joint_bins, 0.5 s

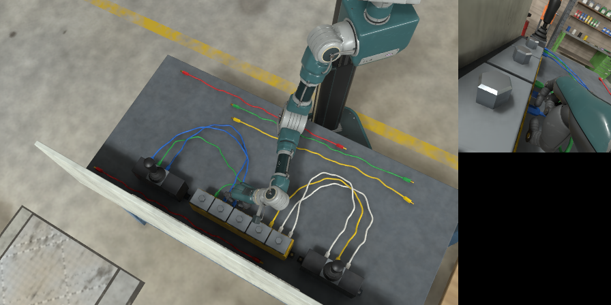R joints 14 20 24 75 -42 -98 106, 369 -595 44, -1 -36 -93, -72 -65 25, 10, tips 14 29 106, 18 64 107, 6 44 65, -10 41 58, -22 40 52. Torso joints 783. Base. Camera 874 -599 1760, -39 2 -92, 26 96 -9

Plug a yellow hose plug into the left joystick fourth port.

119 112 126 176 114 104 105 36 130 130 128 128 127 129 128 128 132 128 128 132 128 129 131 128 128 128 128
